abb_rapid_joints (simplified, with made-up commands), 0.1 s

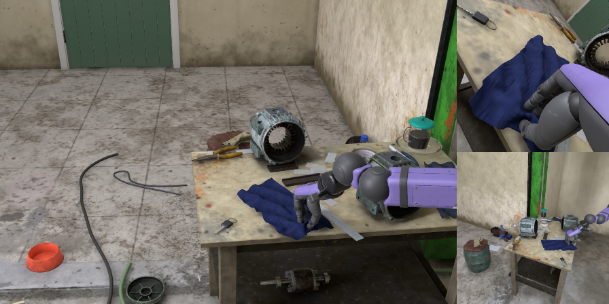R joints -18 -9 99 37 -53 0, 404 19 585, 0 0 -100, 94 -33 0, 14, tips 14 30 122, 21 59 122, 4 59 123, -13 55 119, -28 56 107. Torso joints 159. Base. Camera -120 1038 1395, 53 -70 -48, -80 -60 0
MoveAbsJ [-17.5,-9.0,98.6,36.8,-52.9,0.2], v10, fine, tool0;
g_MoveTo 13.9;
Set_thumb [14.4,30.0,121.8];
Set_index [20.9,59.3,122.1];
Set_middle [3.6,58.5,122.7];
Set_ring [-12.8,54.7,119.3];
Set_little [-27.8,56.4,107.4];
Set_torso [159.1];
Set_base [0.0,0.0,0.0];

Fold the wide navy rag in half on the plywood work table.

MoveAbsJ [-17.5,-9.1,98.3,36.5,-52.5,0.5], v30, fine, tool0;
g_MoveTo 8.7;
Set_thumb [15.4,35.0,121.8];
Set_index [20.9,63.3,123.1];
Set_middle [3.6,53.5,122.7];
Set_ring [-12.8,49.7,119.3];
Set_little [-27.8,51.4,106.4];
Set_base [0.2,-0.2,0.0];
